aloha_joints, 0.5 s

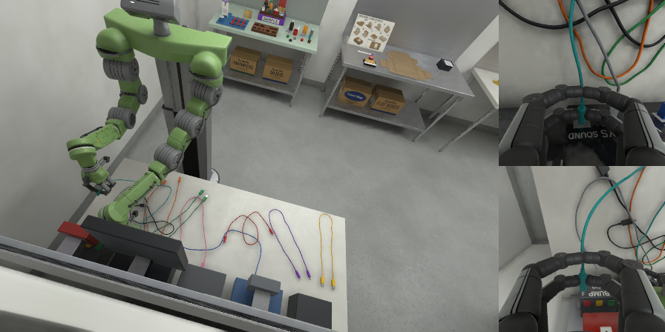R joints -9 -11 85 45 121 145 42, 531 -129 160, 12 0 -99, 1 100 0, 0, tips 18 -4 130, 18 7 130, -18 11 129, -18 -10 129. L joints -16 54 -4 44 137 110 71, 678 62 30, 10 11 -99, -2 99 11, 0, tips 18 6 130, 18 -5 131, -18 -10 129, -18 11 129. Torso joints 739. Base. Camera 895 489 1124, -59 -2 -81, -22 96 14
[-0.277, 0.936, -0.062, 0.762, 2.394, 1.911, 1.239, 0.00, 0.018, 0.006, 0.130, 0.018, -0.005, 0.131, -0.018, -0.010, 0.129, -0.018, 0.011, 0.129, -0.162, -0.200, 1.485, 0.780, 2.119, 2.522, 0.730, 0.00, 0.018, -0.004, 0.130, 0.018, 0.007, 0.130, -0.018, 0.011, 0.129, -0.018, -0.010, 0.129, 0.739, 0.000, 0.000, 0.000]

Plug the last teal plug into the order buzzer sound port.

[-0.275, 0.940, -0.062, 0.760, 2.397, 1.907, 1.238, 0.18, 0.018, 0.020, 0.131, 0.018, -0.021, 0.130, -0.018, -0.019, 0.131, -0.018, 0.018, 0.130, -0.162, -0.200, 1.485, 0.780, 2.119, 2.522, 0.730, 0.00, 0.019, 0.017, 0.111, 0.018, -0.027, 0.099, -0.018, -0.021, 0.102, -0.018, 0.022, 0.100, 0.739, 0.000, 0.000, 0.000]
